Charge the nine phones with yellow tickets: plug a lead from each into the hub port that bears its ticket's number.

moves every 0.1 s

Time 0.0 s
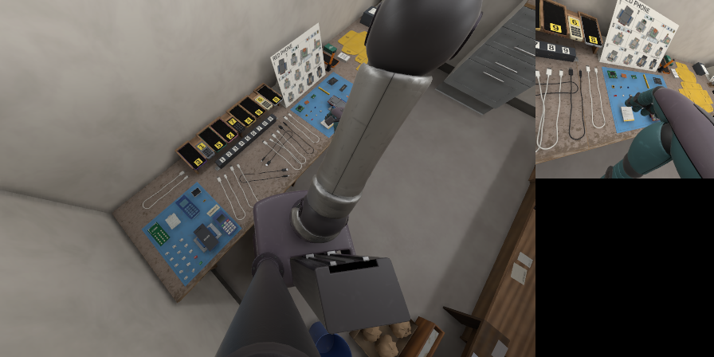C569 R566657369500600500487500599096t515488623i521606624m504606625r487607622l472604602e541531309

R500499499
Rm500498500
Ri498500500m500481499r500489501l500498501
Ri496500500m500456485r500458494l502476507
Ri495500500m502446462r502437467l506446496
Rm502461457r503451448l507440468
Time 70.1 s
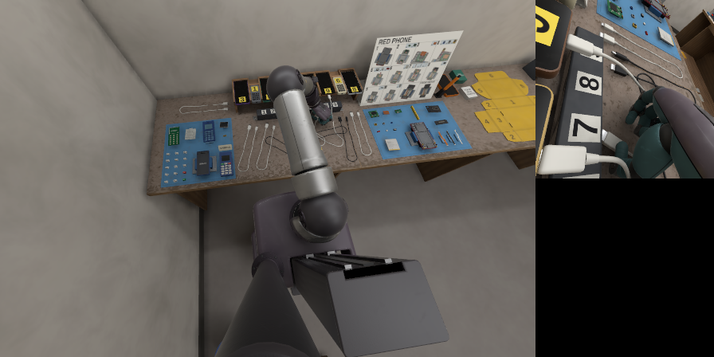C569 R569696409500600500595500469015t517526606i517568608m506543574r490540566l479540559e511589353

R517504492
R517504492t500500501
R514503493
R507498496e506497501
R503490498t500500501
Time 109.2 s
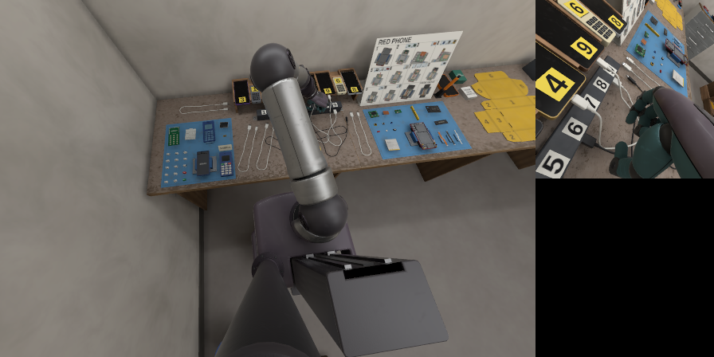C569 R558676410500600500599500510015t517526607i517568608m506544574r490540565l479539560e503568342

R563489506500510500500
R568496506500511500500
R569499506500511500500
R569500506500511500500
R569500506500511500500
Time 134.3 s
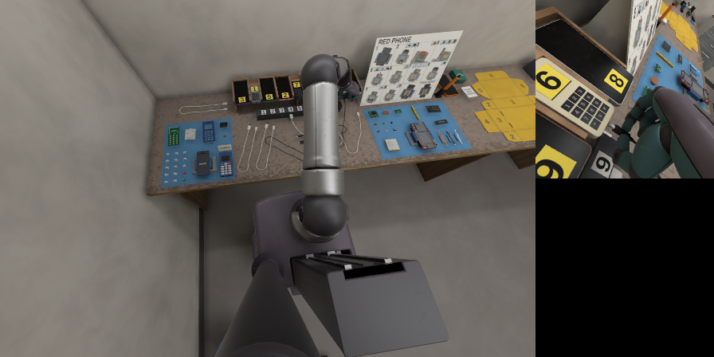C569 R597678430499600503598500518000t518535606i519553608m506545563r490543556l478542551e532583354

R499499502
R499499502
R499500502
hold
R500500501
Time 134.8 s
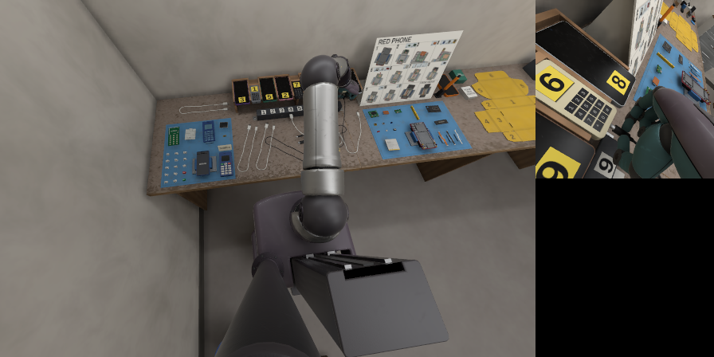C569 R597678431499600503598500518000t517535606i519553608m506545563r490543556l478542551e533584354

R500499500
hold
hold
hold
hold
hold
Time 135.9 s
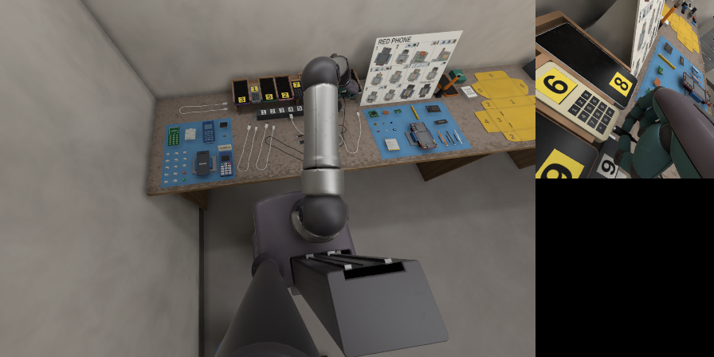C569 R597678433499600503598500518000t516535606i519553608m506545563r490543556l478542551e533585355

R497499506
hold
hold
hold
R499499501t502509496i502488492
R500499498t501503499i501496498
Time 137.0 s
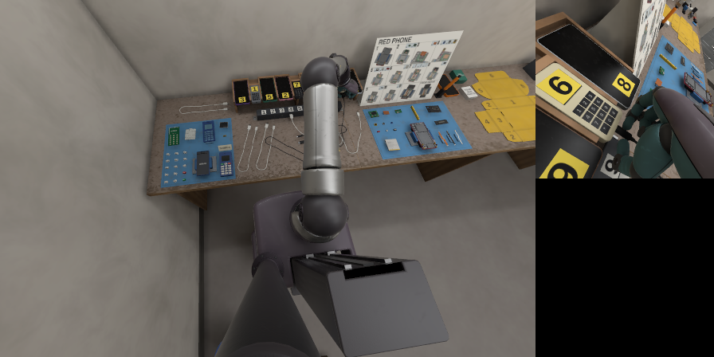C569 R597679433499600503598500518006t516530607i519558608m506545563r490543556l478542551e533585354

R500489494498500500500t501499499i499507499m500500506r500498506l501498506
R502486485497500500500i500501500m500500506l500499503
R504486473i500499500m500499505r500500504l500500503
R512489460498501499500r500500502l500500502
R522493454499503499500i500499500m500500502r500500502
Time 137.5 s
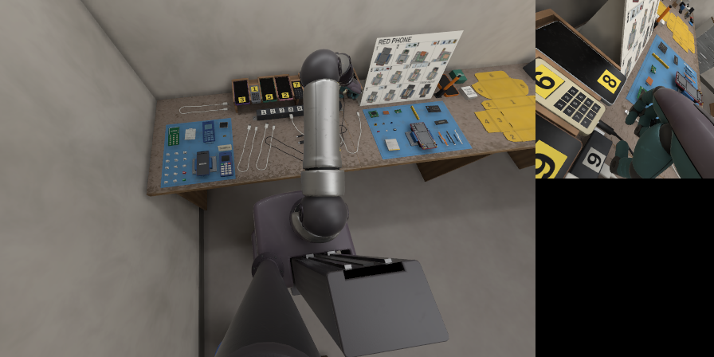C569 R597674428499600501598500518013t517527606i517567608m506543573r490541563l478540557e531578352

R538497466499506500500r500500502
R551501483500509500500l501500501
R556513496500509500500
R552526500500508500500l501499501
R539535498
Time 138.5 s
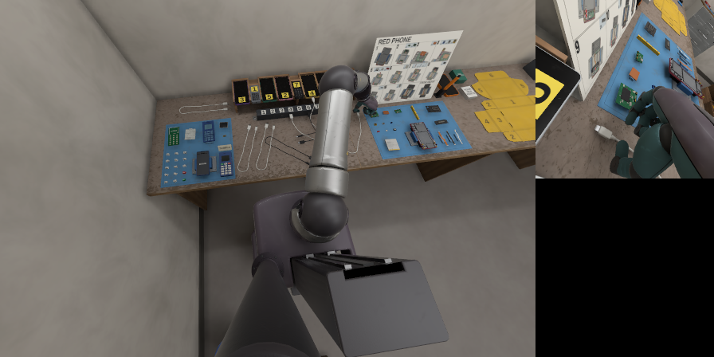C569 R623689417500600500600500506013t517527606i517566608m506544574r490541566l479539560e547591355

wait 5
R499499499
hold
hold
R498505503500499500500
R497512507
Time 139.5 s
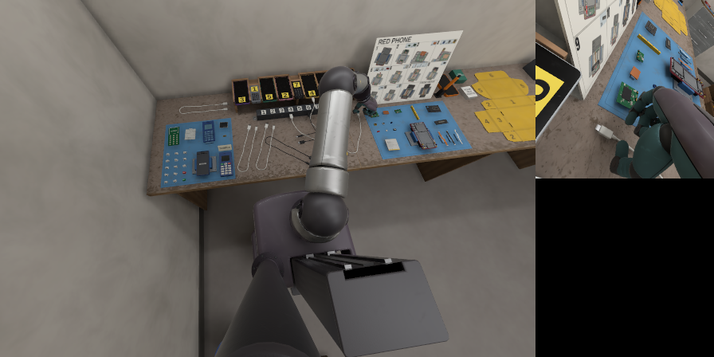C569 R623690418500600500600500506013t517527606i517566608m506544574r490541566l479539560e547592355

R497517508
R498516506
R499513502
R500510500
R500509500
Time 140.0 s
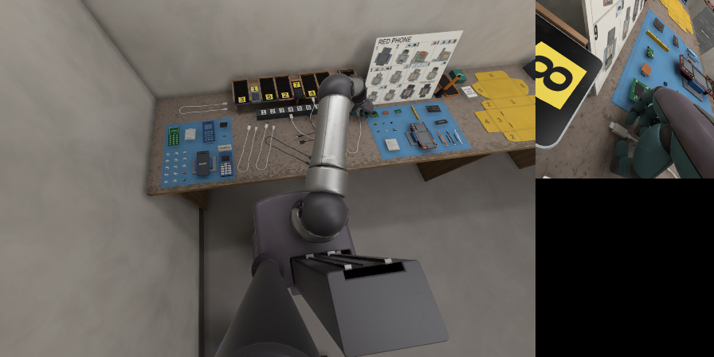C569 R622696420500600500600500507013t517527606i517566608m506544574r490541566l479539560e548598356

R500508500
hold
hold
R499502499500499500500t501500500
Rt501505500i500496501
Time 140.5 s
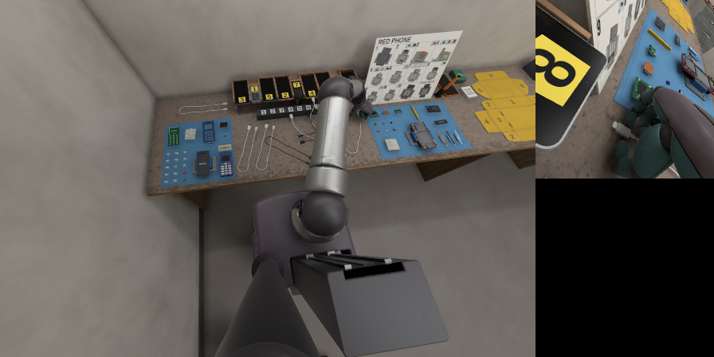C569 R623698420500600500600500507012t517527606i518566607m506544574r490541566l479539560e548600356

hold
Ri500496501
Ri501496501
Rt500502501i501496501
Ri501496501
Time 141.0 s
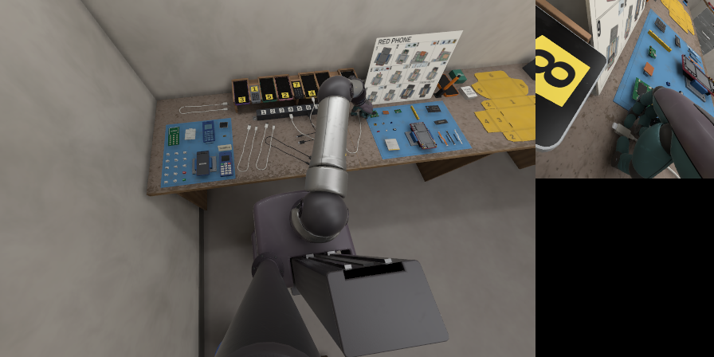C569 R623698420500600500600500508004t518533606i519560607m506544574r490541566l479539560e548600356

Rt500503500i500496500
Rt500503500i500498500
Rt500500499i500498499
R498503498t501503497i501495497m500500497r500500498l500500498
Rt501507496i501492496r500500497
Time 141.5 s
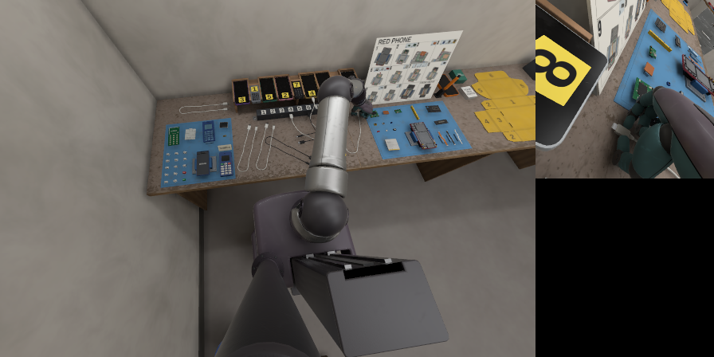C569 R623698420500600500600500508002t518534606i519558607m506544574r490541565l479539559e548600356

Rm500500497r500500497l501500497
Rt500508497i501492497m500500497r500500497
Rm500500497r500500497l501501497
Rm500500497r500500497
Rt501509496i502491496m500500497r500500497l500500498
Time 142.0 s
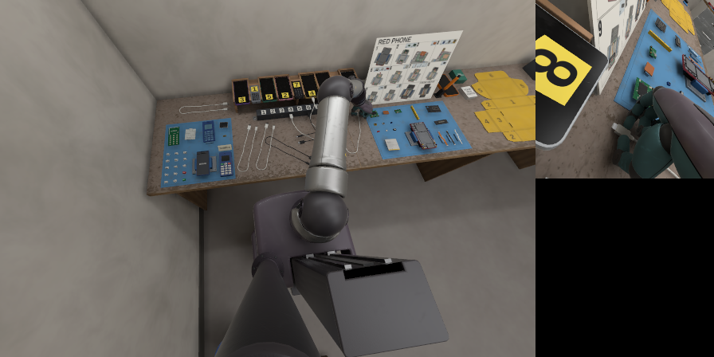C569 R622698420500600500600500508002t518534606i518558607m506544568r490540560l479540555e548600356

Rm500500497r500501497l500500498
hold
Rm500500497r500501498l500501498
R498500499
R499496499
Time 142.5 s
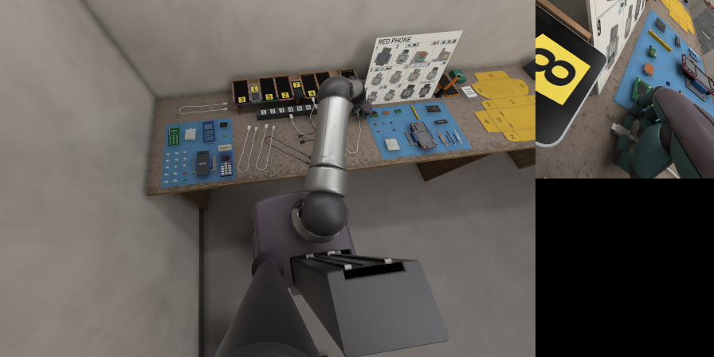C569 R623698420500600500600500508001t518535606i519558607m506544564r490541557l479540552e548599356

R499488498m500501499r499501499l500501499
R499477497
R499464495
R499454493500499500500
R496452499501498500500
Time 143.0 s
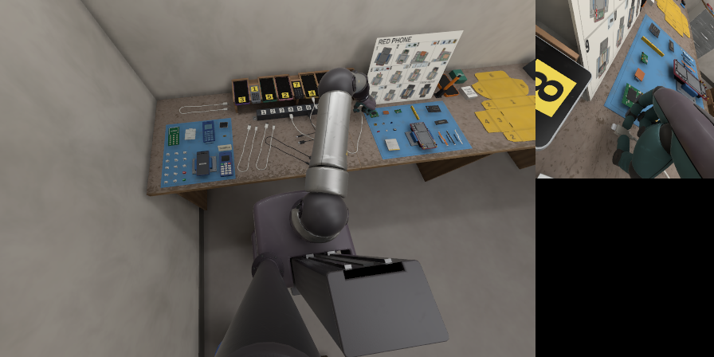C569 R622689419500600500600500508002t518534606i519558608m506545563r490542556l478541551e546591355

R491458511502496500500
R486472521503496501500
R483486527502496501500
R483496525
R485501518501499500500
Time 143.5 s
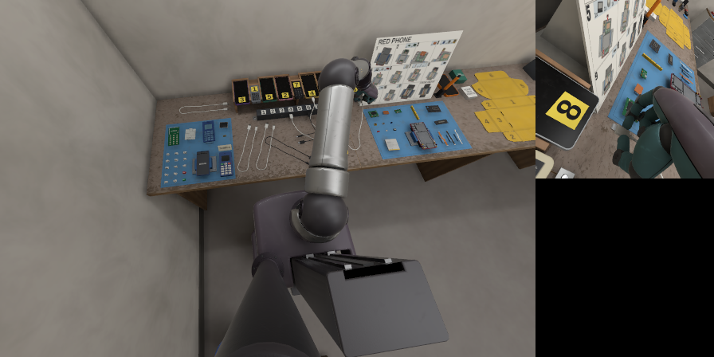C569 R617678427499600503599500513002t518534606i519558608m506545563r490542556l478541551e545586354

R489502511
hold
R497500501
hold
hold
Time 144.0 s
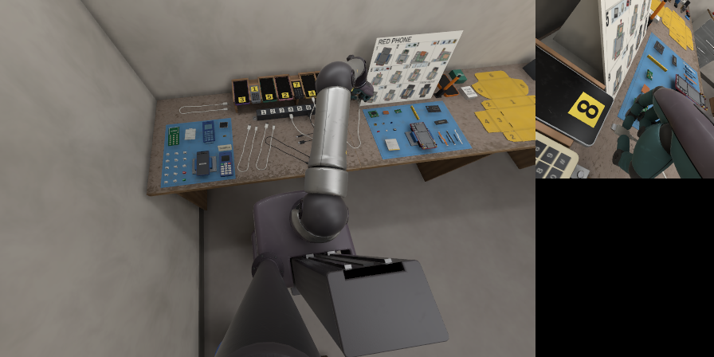C569 R615679429499600503599500513002t518534606i519558608m506545563r490542556l478541551e544588354

hold
R500499501499501498500
R499499502499501497500
R499499504498502496500
R498500504498503496500
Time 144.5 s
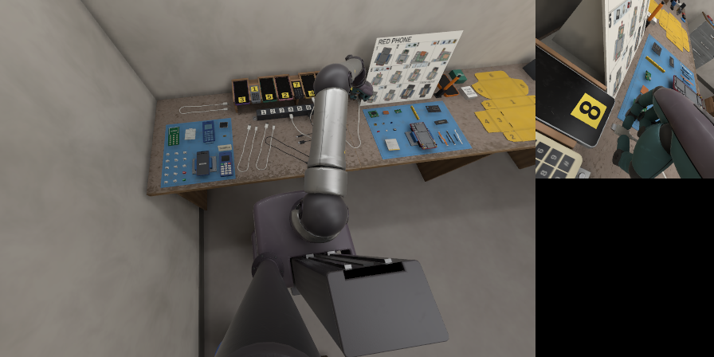C569 R615679430502600502599498512002t518534606i519558608m506545563r490542556l478541551e543590355

R499499504498502497500
R499499504499501498500
R500499504
R500499504
R499499504
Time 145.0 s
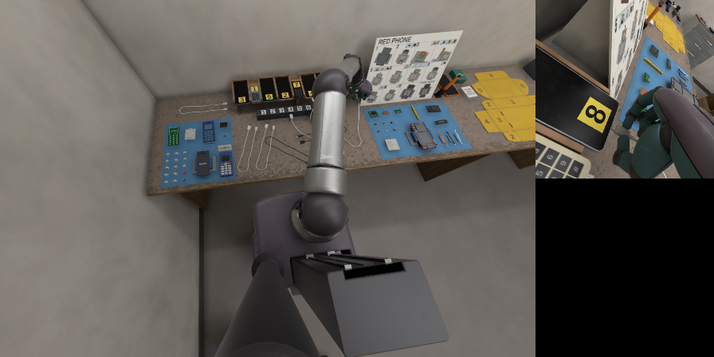C569 R614679432505600500599495510002t518535606i519558608m506545563r490542556l478541551e543594356

R499499505
R498500504
R499500503
R499499502
R499499502
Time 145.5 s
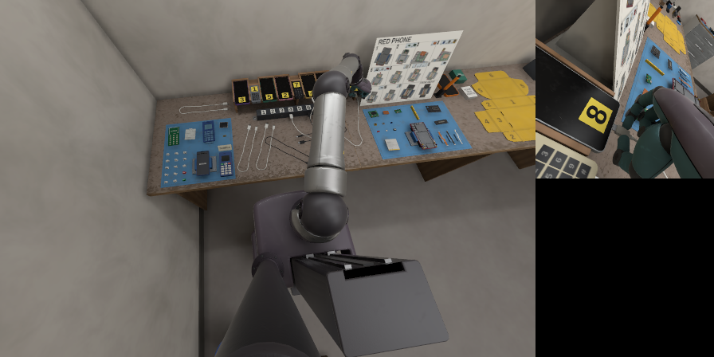C569 R614679434505600500599495510002t518535606i519558608m506545563r490542556l478541551e544596356

R499499502
R499499502500500499500
R499499502
R498499503500500498500
hold
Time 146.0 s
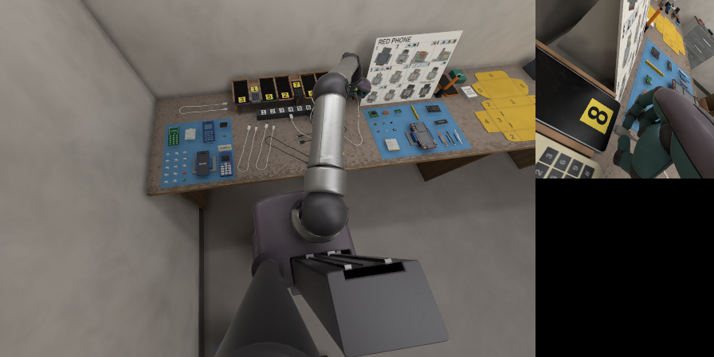C569 R614679435506600500599494510002t517535606i519558608m506545563r490542556l478541551e544597356

hold
hold
R498499502501500499500t503510495i501489494r500501500
R497499504501500498500t504512494i502487492
R497499505501500497500t503513493
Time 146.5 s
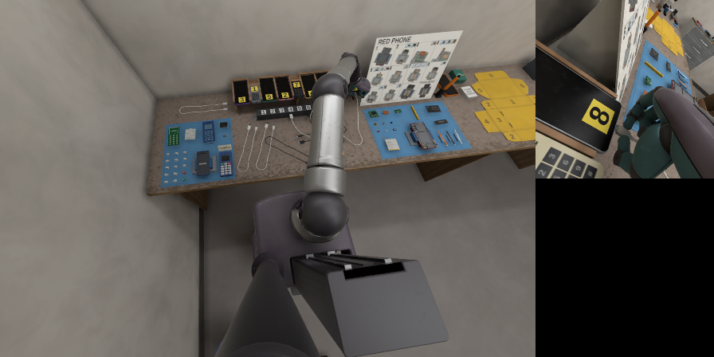C569 R614679436508600501599492509002t517535606i518558608m506545563r490543556l478541551e544598357

R497498505t503514493i503486492
R497498506500499498500
R496498506
hold
hold
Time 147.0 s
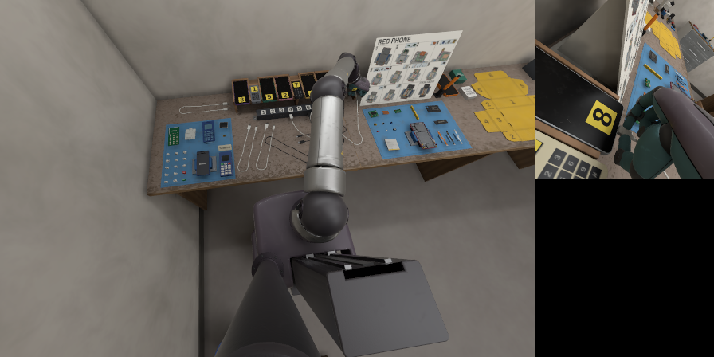C569 R614679437510600500599490509000t516536606i518558608m506545563r490543556l478541551e543600357

hold
hold
R499499501t502506497i501492496
R500499499t500499500i500499500
Rt500498500i500502500
R500499499500500500500t500496500i499504499
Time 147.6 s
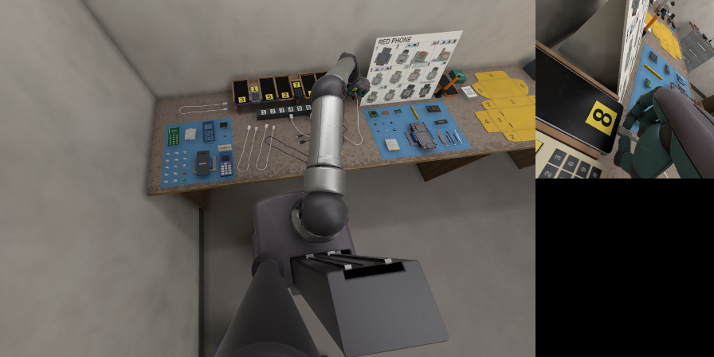C569 R614679437510600501599490510003t516534606i518559609m506545563r490543556l478541551e543599357

Rt500496501
R501499497t500498500i500502500
R502499492500499503500t501500500i500502500m500499504r500498502l500499502
R502500487500498506500m500500506r500499504l500498505
R503500483499497508500t501500500m500500506r500499503l500499504
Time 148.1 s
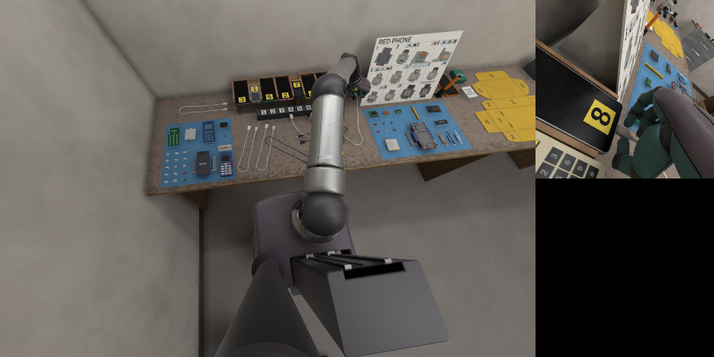C569 R614679435507600501599493511007t517531606i518563608m506544567r490541558l478540553e543597356

R502500483499497508500m500500506r500499506
R501499487m500499505r500499505l501500502
Rr500499505
Rm500500502r500500502l500500502
Rt500505500i500495500r500500501l500499503
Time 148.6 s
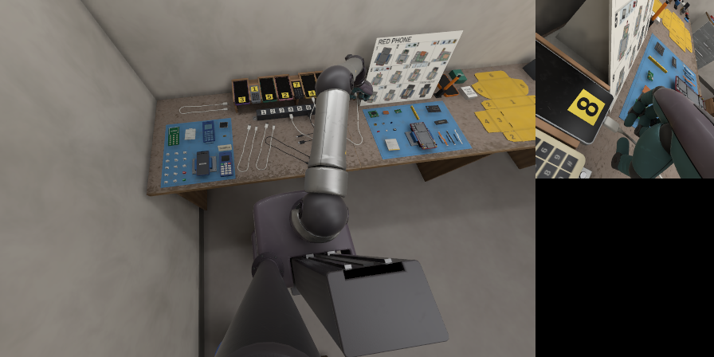C569 R614679431500600500599500513007t517531606i518563608m506543573r490540565l478540557e545591355

hold
Ri500495500
Ri501495500
Ri500495500
Rt501501500i501495500
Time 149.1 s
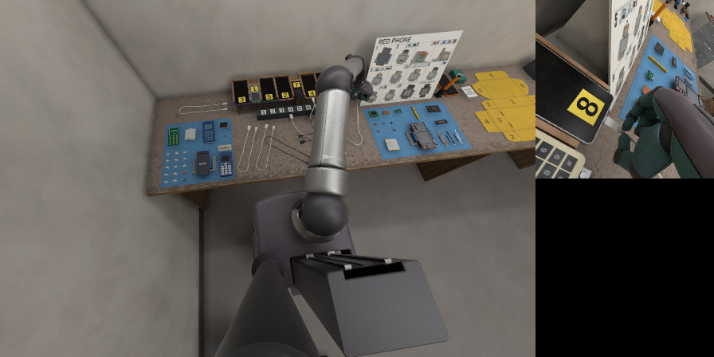C569 R614679431500600500599500513000t517536606i519556608m506544574r490540566l478539559e545591355

Rt501502500i501495499
Rt500503500i501495499
Rt500504500i501495499
Rt500504500
Rt500500499i500499499
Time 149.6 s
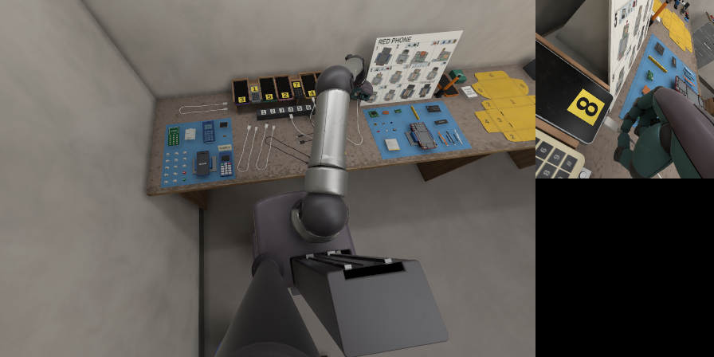C569 R614679431500600500599500513000t518538607i520552609m506544574r490540566l478539559e545591355

Rt500505497i500494496m500500499r500500499l501501499
Rt501510494i502490493m500500497r500500497l501501498
Rt502514492i503487491l501500497
R500499499m500500497r500500497l501500497
R500499501m500500497r500500497
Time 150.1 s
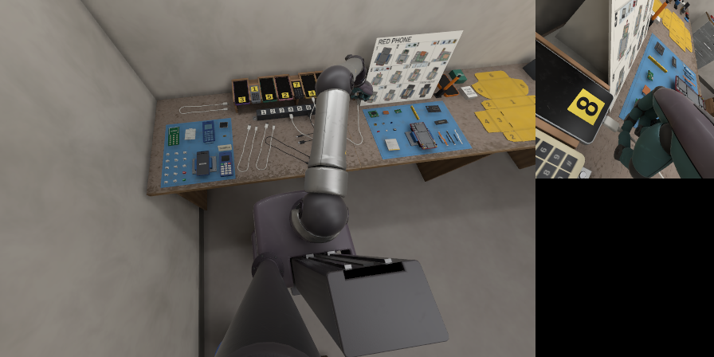C569 R614679431500600500599500513000t518540606i519550608m507544571r490540563l479539557e545591355

R499499503m500500497r500500497l500500498
R497499505m500500497r500500497l500500498
R496499506m500500497l500500498
R495498508m500500497r500501497l500501498
R495498508m500500497l500501498
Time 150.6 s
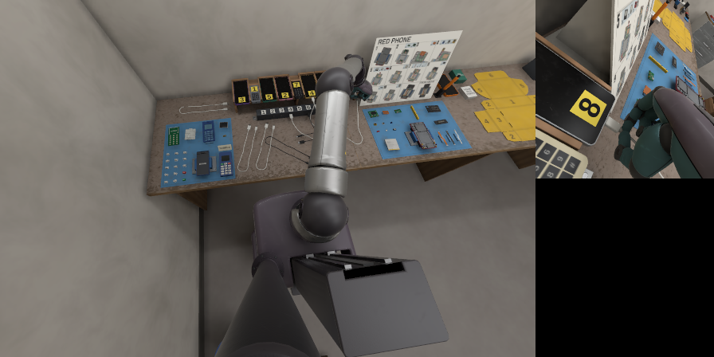C569 R614679432500600499599500513000t518540606i519550608m507544566r490540559l479540553e545593356

Rm500500497
Rm500501498r500501499l500501499
R496497506
Rr499501499l500501499
Rr499501499
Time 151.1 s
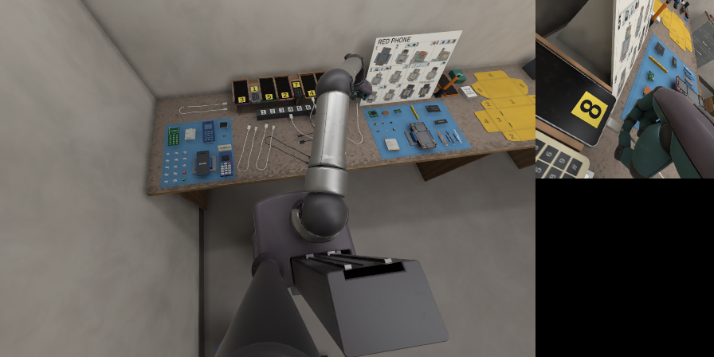C569 R614679433500600499599500512000t518540606i519550608m507545563r490542556l478542551e545594356

Rr500501499
R497498503t501510494i502491493m500500501r500501500l500500501
R499499499t500501499i500501497m500498503r500499504l501498502
R499499497500500500500t499490501i498514500m500500506r500498508l500499504
Rt500487500i498517501m500499506r500499506l500499505
Rt500486501i498517501r500500503l500499503
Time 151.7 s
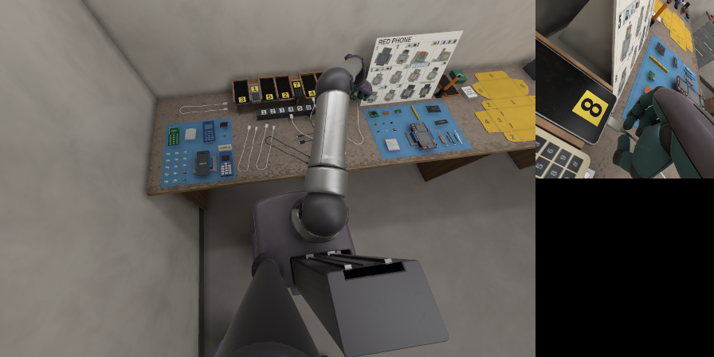C569 R614679432500600500599500513001t517535606i518558607m507544568r490541562l478540554e545593356

Rt500493500i499507500m499500506r500500502l500500502
R500495497i500501500r500500502l501500502
R500490497r500500502
R500484491501498500500
R502480481501497500500r500499501l500500501e496467492
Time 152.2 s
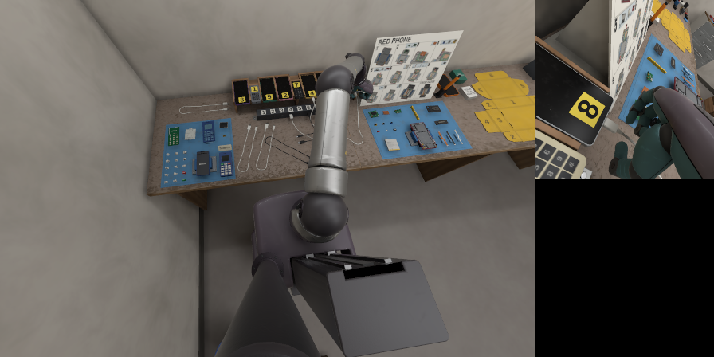C569 R614677431500600500599500513016t517526606i517568608m506544574r490541565l479540558e544590355

R499480468500491500500e492451486
R492486454500483501500e488441480
R478493449500474500500l500499501e485438475
R463498452500467500500e486441472
R451499458500463500500
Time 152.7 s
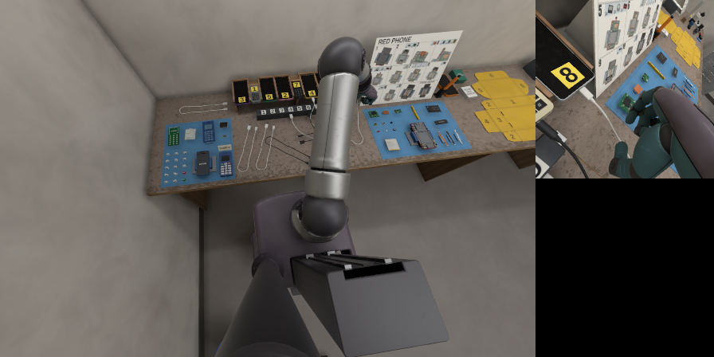C569 R610672416500600500593499537016t517526606i517568608m506544574r490540566l478539559e540568347

R444500463500461500500
R442500465500460500500l501500500
R442500465500459500500
R443499465499459501500
R443499466499459501500
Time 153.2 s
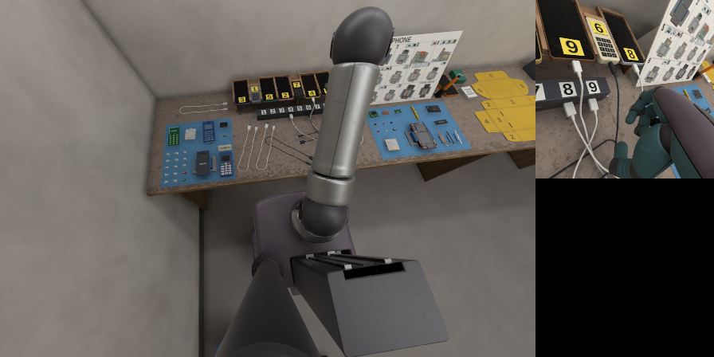C569 R589672403501600500563499577016t517526606i517568608m506544574r490540566l479539560e541550334

R444499466500459501500
R444499467500459501500
R444499466500460501500e533485472
R444499467500460501500e531489474
R446507467500462501500e523497486
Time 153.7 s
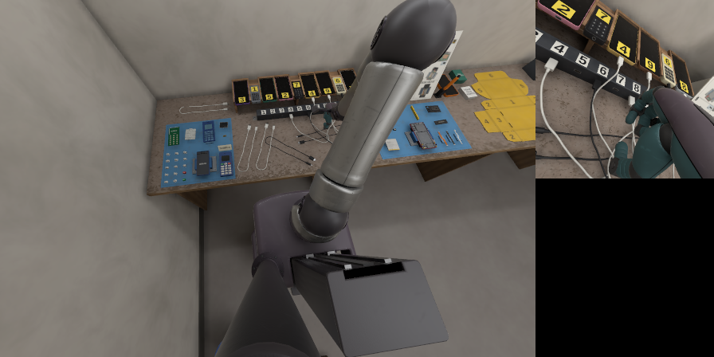C569 R564672388501600500506500600016t517526606i517568608m506544574r490540566l479539560e553542323

R450521469500467501500e514507503
R460534474500476501500e503518521
R473542481
R484540487
R491533491
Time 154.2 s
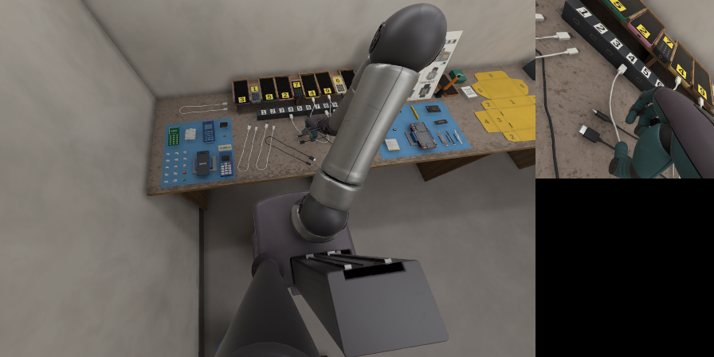C569 R548684379500600500474500597016t517526606i517568608m506544574r490540566l479539560e554548329

R495522494
R498512497
hold
hold
R500500499
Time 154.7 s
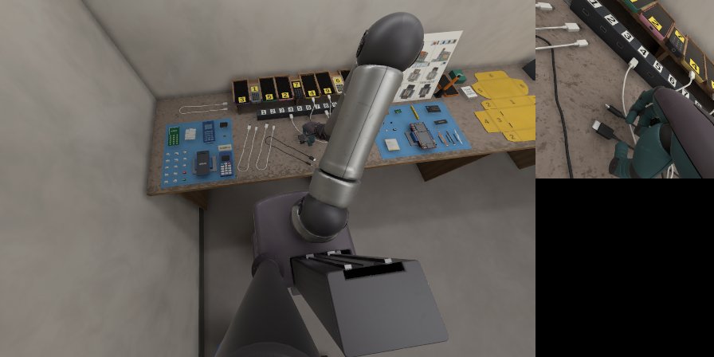C569 R547690378500600500474500597016t517526606i517568608m506544574r490540566l479539560e553553334

hold
R500501499
R497506497
R493512496
R492516496
R494516497
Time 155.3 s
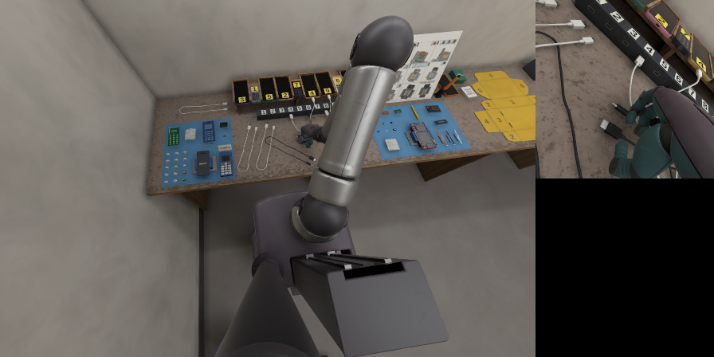C569 R545694377500600500474500597016t517526606i517568608m506544574r490540566l479539560e551555337

R497512498
R499508498
R500505496
R500504495
R501506495
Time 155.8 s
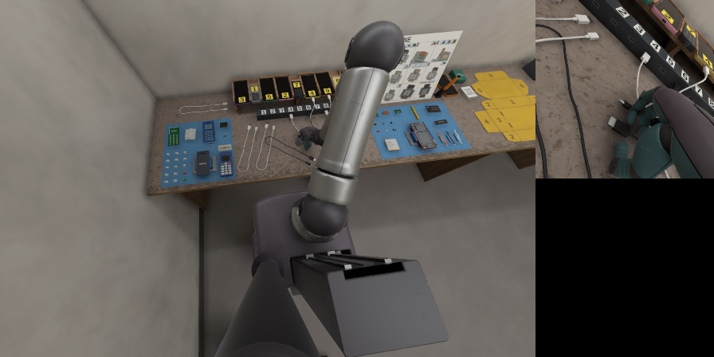C569 R545697376500600501474499597015t517526606i517568608m506544574r490540566l479539560e550558339

R500508496
hold
R500504499
Rt500504501i500496501
hold
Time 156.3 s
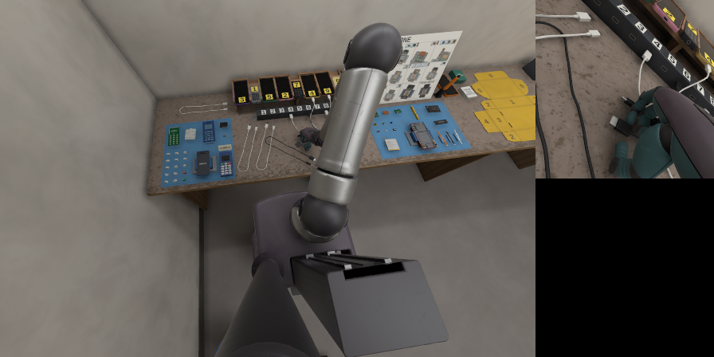C569 R545698376500600501474499597013t517527606i518566607m506544574r490540566l479539560e550560340

Rt500504501i500496501
Rt500503501i500496501
Ri500496501
Rt500503500i500496501
Rt500498500i500496501
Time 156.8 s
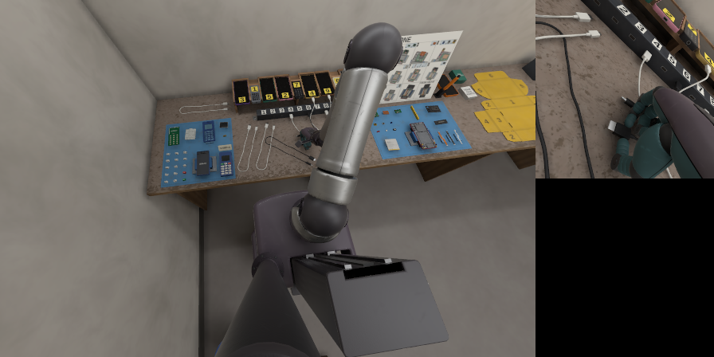C569 R545698376500600501474499597007t517530606i518562607m506544574r490540566l479539560e550559340

Ri500496500
Ri500496501
Ri500496501
Ri500496501
Ri500496501
Rt500503499i500498499
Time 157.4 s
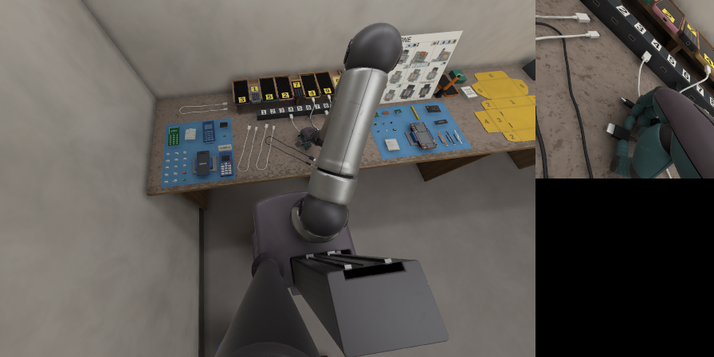C569 R545698376499600501474499597008t517528606i518557607m506544574r490540566l479539560e550560340

Rt501508498i501495497m500500497r500500498l500500498
Rt502512496i502491495r500500497
Rt501510496i502489495m500500497r500500497l501500497
Rt501510496i502488495m500500497r500500497
Rm500500497r500500497l501501497
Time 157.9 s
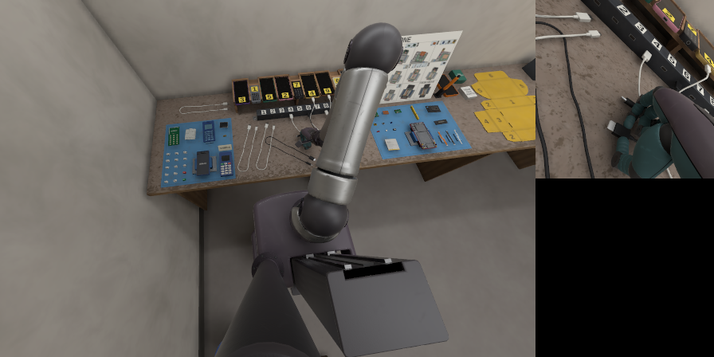C569 R545698376500600501474499597005t518532606i519559607m506544570r490540562l479539556e550560340

Rm500500497r500500497
hold
Rt500509495i502487494m500500497r500501497l500500498
hold
Rm500500497r500501498l500500498
R500501498
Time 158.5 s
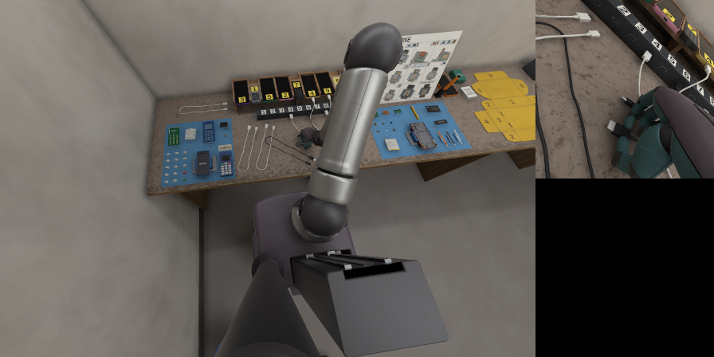C569 R545698376500600501474499597004t518532606i518559607m506544566r490540558l479540553e550559340

R500496497m500501498r499501498l500501499
R502488492
R506480484i503486492r500501499
R513474471500502500500r500502499l500501499
R523475459500505500500
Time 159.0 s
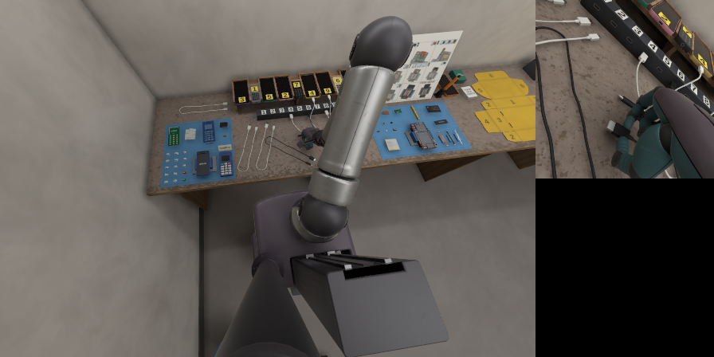C569 R546694373500600500474500597005t518532607i518559608m506545563r490542556l478541551e551554336

R531478456500511500500
R537480462500521500500
R536481478500529500500
R531482497500535500500
R524483513500538500500
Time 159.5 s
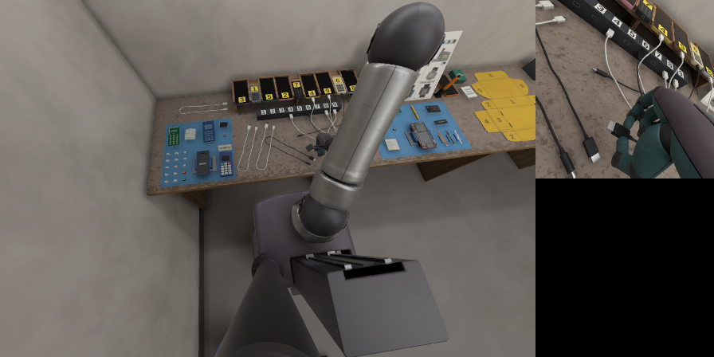C569 R560685360500600501503499600005t518532607i518559608m506545563r490543556l478542551e553546328

R519484523499539500500
R516486529499540500500
R513489532500540500500
R510493535500540499500
R508497538500540499500
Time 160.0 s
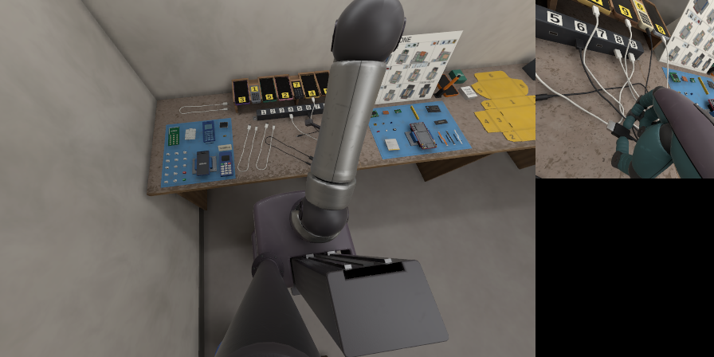C569 R567680369500600500551501586005t518532607i518559608m506545563r490543556l478542551e534544329

R506499540500540499500
R505500542501540500500
R503501547502539500500e383586517
R500502554502538499500e398605514
R497508559501534499500e427609514
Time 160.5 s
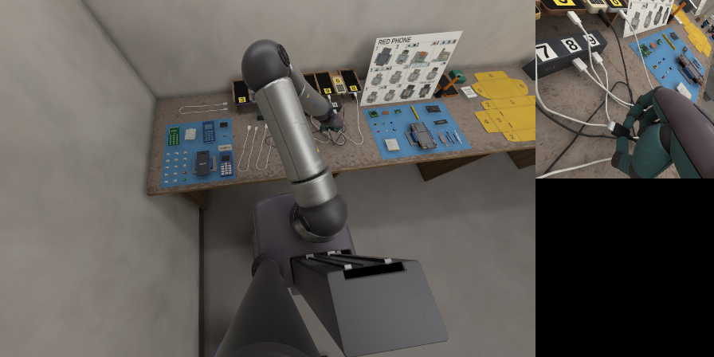C569 R571681387499600499591502540005t518532607i518559608m506545563r490543556l478542551e493569338

R494517559501529498500e460601515
R493526552501521499500e487581516
R493531541
R494527530502505500500
R495519522503501500500
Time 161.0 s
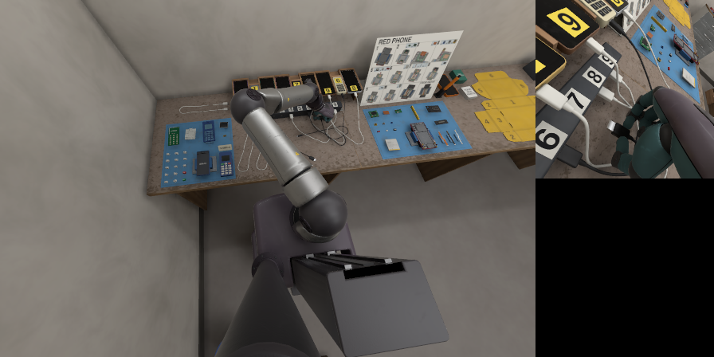C569 R568690407500600501599500514005t518532607i518559608m506545563r490543556l478542551e485600343

R497510515503500500500
hold
R500501504
R500500501501500501500
hold
